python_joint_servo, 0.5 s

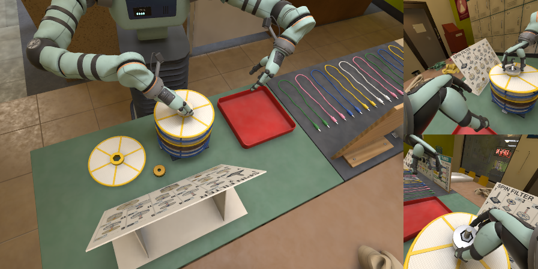R joints 79 42 -55 91 99 -64 59, 553 23 195, -25 44 -86, 87 50 0, 32, tips 13 9 105, 13 70 106, 5 37 60. L joints 53 70 -18 98 122 -85 48, 536 252 256, -17 -47 -87, -94 34 1, 41, tips 13 -2 104, 13 -75 106, 5 -37 62. Torso joints 218. Base. Camera 1002 -94 772, -50 21 -84, 27 96 9
right.servo_j([1.382, 0.732, -0.958, 1.584, 1.725, -1.114, 1.026])
right.gripper.move(0.032)
right.move_thumb(0.013, 0.009, 0.105)
right.move_index(0.013, 0.070, 0.106)
right.move_middle(0.005, 0.037, 0.060)
left.servo_j([0.923, 1.214, -0.317, 1.703, 2.135, -1.486, 0.833])
left.gripper.move(0.041)
left.move_thumb(0.013, -0.002, 0.104)
left.move_index(0.013, -0.075, 0.106)
left.move_middle(0.005, -0.037, 0.062)
torso.move(0.218)
base.move(0.000, 0.000, 0.000)

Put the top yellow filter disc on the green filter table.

right.servo_j([1.406, 0.740, -0.953, 1.585, 1.752, -1.134, 1.038])
right.gripper.move(0.017)
right.move_thumb(0.014, 0.029, 0.102)
right.move_index(0.014, 0.051, 0.103)
right.move_middle(0.005, 0.037, 0.056)
left.servo_j([1.034, 1.119, -0.501, 1.912, 1.720, -1.375, 1.345])
left.move_thumb(0.013, -0.003, 0.105)
left.move_index(0.013, -0.076, 0.106)
left.move_middle(0.005, -0.036, 0.063)
